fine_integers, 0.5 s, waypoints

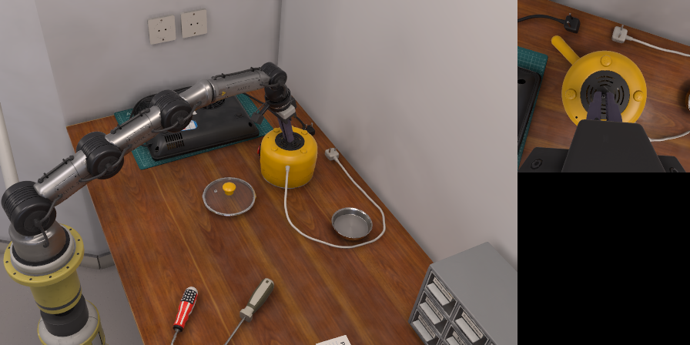R 703 140 885, 29 5 -96, 20 -98 0, 7. Camera 56 -957 1934, 33 65 -69, 90 -42 3
70328,14039,88465,-30658,-3103,-4614,692

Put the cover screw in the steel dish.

69878,13941,90169,-30525,-3032,-5117,45
